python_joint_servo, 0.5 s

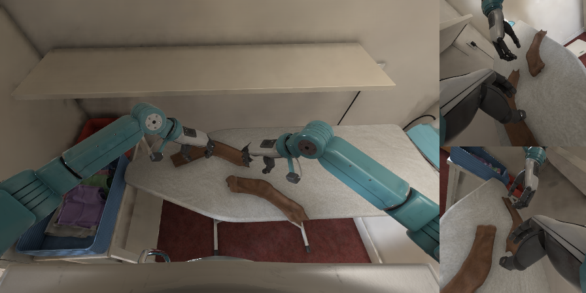R joints 29 36 -46 107 50 -62 -10, 413 -117 960, -1 -1 -100, 56 83 -1, 44, tips 15 17 124, 21 76 126, 4 76 125. L joints 43 28 -55 89 66 -61 -33, 450 70 959, 1 0 -100, -27 96 0, 43, tips 15 -18 124, 21 -76 125, 4 -76 126. Torso joints 456. Base. Head 0 54. Camera 100 0 1503, 58 0 -81, 0 -100 0
right.servo_j([0.499, 0.634, -0.805, 1.869, 0.871, -1.082, -0.168])
right.gripper.move(0.044)
right.move_thumb(0.015, 0.017, 0.124)
right.move_index(0.021, 0.076, 0.126)
right.move_middle(0.004, 0.076, 0.125)
left.servo_j([0.744, 0.485, -0.964, 1.548, 1.159, -1.071, -0.578])
left.gripper.move(0.043)
left.move_thumb(0.015, -0.018, 0.124)
left.move_index(0.021, -0.076, 0.125)
left.move_middle(0.004, -0.076, 0.126)
torso.move(0.456)
base.move(0.000, 0.000, 0.000)
head.move(-0.001, 0.950)

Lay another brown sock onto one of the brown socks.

right.servo_j([0.684, 0.410, -0.873, 1.509, 0.963, -1.065, -0.385])
right.gripper.move(0.043)
right.move_thumb(0.015, 0.016, 0.124)
left.servo_j([0.726, 0.537, -0.905, 1.478, 1.155, -1.015, -0.545])
left.move_thumb(0.015, -0.017, 0.124)
left.move_index(0.021, -0.076, 0.126)
